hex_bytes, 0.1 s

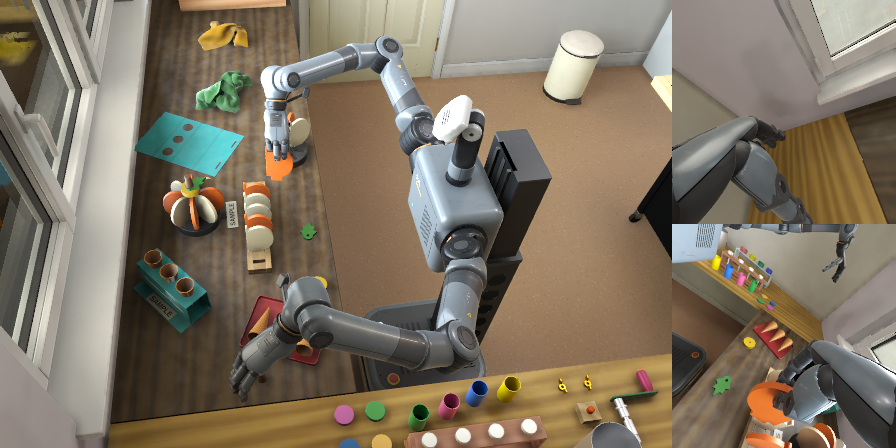R -129 1246 1253, -2 100 0, 0 0 -100, 4, tips 16 36 123, 24 56 125, 6 56 124, -13 42 57. L -120 1116 504, 0 100 0, 83 0 56, 96, tips 17 13 122, 29 -106 123, 6 -107 125, -18 -107 121. Base. Camera 1541, 2 78 62, 100 -3 0

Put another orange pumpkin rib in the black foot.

8456CC8417F97FB834FFF8097F780D800800800800800800800800800800800800800800800000800800800800800800800800800800800800800800800
